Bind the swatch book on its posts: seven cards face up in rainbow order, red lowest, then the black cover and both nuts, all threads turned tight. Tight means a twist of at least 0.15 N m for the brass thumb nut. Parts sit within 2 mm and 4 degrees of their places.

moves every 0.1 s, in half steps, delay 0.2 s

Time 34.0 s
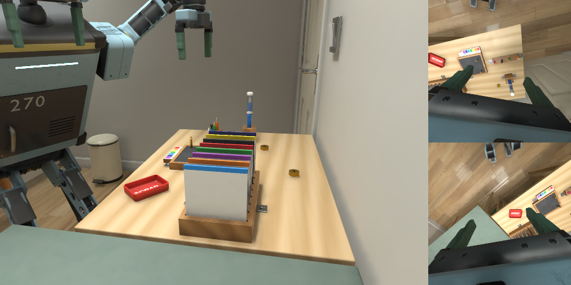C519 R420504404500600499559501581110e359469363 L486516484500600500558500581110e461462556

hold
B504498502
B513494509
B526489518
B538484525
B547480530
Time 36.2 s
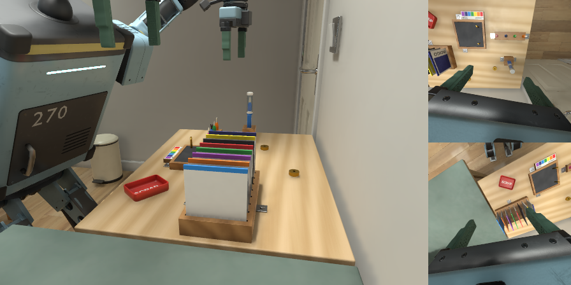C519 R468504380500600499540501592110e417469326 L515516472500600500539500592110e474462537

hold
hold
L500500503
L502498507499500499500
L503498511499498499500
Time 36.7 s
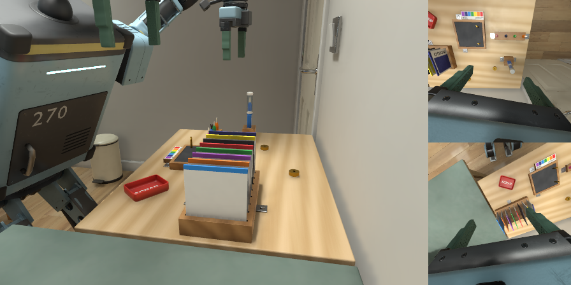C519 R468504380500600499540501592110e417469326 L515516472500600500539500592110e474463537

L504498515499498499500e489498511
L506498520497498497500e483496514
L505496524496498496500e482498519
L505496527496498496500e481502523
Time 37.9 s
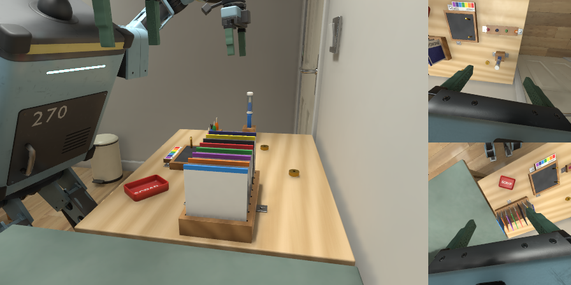C519 R468504380500600499540501592110e417469326 L518515491509599486535510593110e461466553

L502510535487500496500e471526536
L501514534486502495500e474532536
L498518528486504495500e474536536
L499520521486504495500e476538533
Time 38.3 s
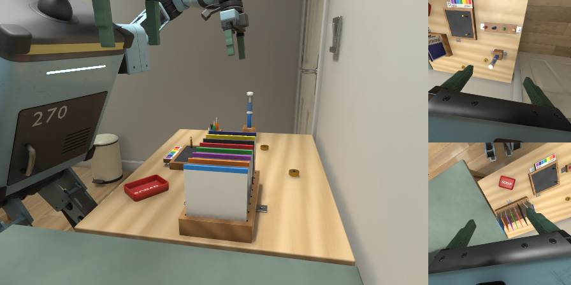C519 R468503380500600499540501592110e417469326 L518517498511597477535518592110e454473561

L499524516484506496500e481542531
L497526509483508495500e483546529
L496526501483510495500e486548526
L496526493482512493500
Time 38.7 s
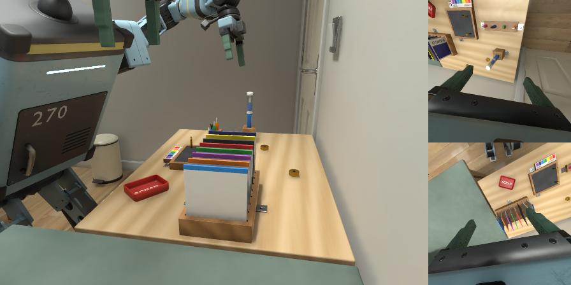C519 R468504380500600499540501592110e417469326 L518523501514592465541527587110e450482568

L496528485482512493500e497554520
L497528477482514493500e506554514
L497526469482518493500e510550510
L494524460483520492500e514548505
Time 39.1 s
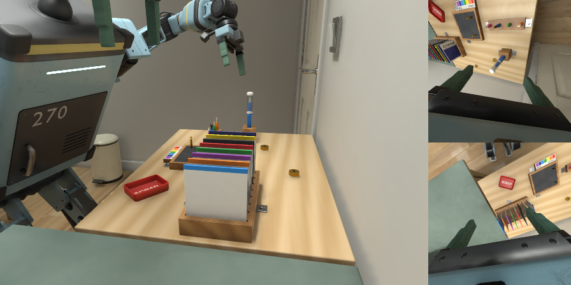C519 R468503380500600499540501592110e417469326 L517529498514586450551537578110e449494573

L492520453484520490500e518546501
L492516448484522490500e525546497
L491514444484522490500e527542495
L486510439486524489500e530536492
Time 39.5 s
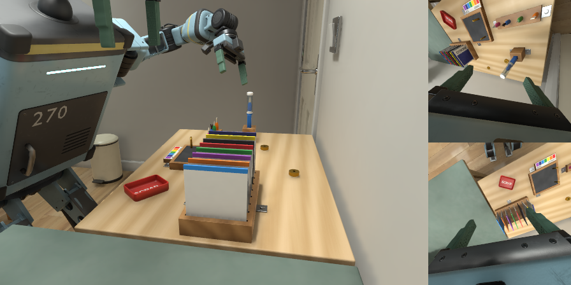C519 R468504380500600499540501592110e417469326 L515533488511578438565542563110e453504573

L484508437489526489500e531530488
L482506435489526489500e534524485
L481502437490524487500e535520484
L478500437491524486500e535518481
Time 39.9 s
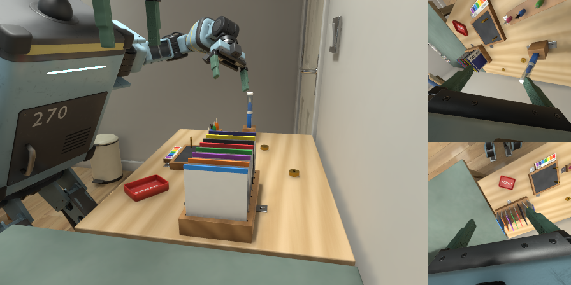C519 R468504380500600499540501592110e417469326 L512535474504570429579541545110e460511571

Re499498501 L476498438491526486500e535510481
L475498442493526485500e535504478
L469492437493528482500e541496475
L469494442496526485500e538490475
